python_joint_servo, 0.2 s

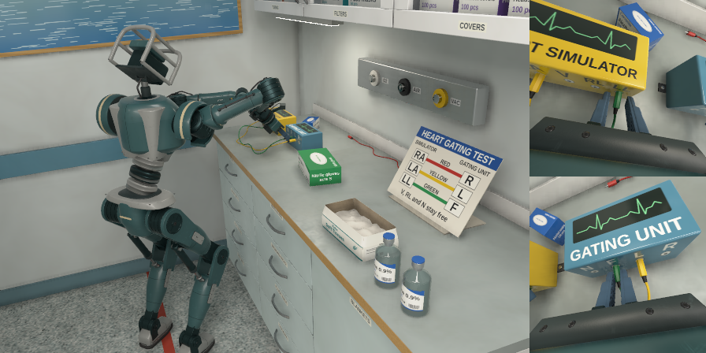R joints -34 120 23 126 -123 65 111, 469 -382 54, 55 -36 -76, -65 -75 -11, 10. L joints 87 -18 -83 40 -108 54 22, 606 -228 55, 45 -46 -76, -65 -76 8, 28. Torso joints 319. Base. Camera -1328 -1351 722, 79 48 -39, 50 -86 -6
right.servo_j([-0.597, 2.094, 0.402, 2.191, -2.142, 1.137, 1.930])
right.gripper.move(0.010)
left.servo_j([1.519, -0.319, -1.448, 0.702, -1.879, 0.940, 0.382])
left.gripper.move(0.028)
torso.move(0.319)
base.move(0.000, 0.000, 0.000)

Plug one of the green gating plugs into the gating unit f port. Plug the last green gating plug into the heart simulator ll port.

right.gripper.move(0.027)
